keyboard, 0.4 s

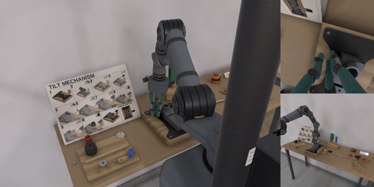R 42 710 967, -10 99 -6, 7 7 100, 19. Base. Camera 772, -3 52 85, 100 5 0

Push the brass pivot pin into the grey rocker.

> d5 w3 x19
